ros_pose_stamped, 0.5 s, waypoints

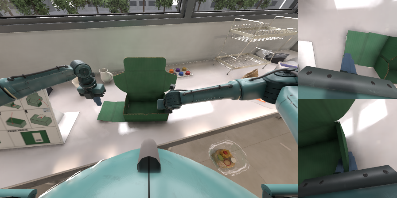R 492 -97 857, 52 1 -85, 2 -100 0, 9. L 478 279 907, -1 0 -100, -2 -100 0, 0. Base. Head 0 46. Camera 109 0 1321, 70 0 -72, 0 -100 0
right_pose: {position: {x: 0.4918, y: -0.0971, z: 0.8568}, orientation: {x: -0.963, y: -0.010, z: -0.269, w: 0.002}}
right_gripper: {position: 0.0089}
left_pose: {position: {x: 0.4782, y: 0.2785, z: 0.9072}, orientation: {x: 1.000, y: -0.012, z: -0.005, w: 0.001}}
left_gripper: {position: 0.0000}
base: {forward: 0.0000, left: 0.0000, turn_left: 0.000}
head: {pan: 0.001, tilt: 0.800}

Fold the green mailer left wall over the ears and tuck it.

right_pose: {position: {x: 0.4946, y: -0.0981, z: 0.8517}, orientation: {x: -0.960, y: -0.011, z: -0.279, w: 0.000}}
right_gripper: {position: 0.0000}
left_pose: {position: {x: 0.4788, y: 0.2863, z: 0.8839}, orientation: {x: 1.000, y: 0.006, z: -0.004, w: 0.001}}
base: {forward: 0.0000, left: -0.0002, turn_left: -0.001}
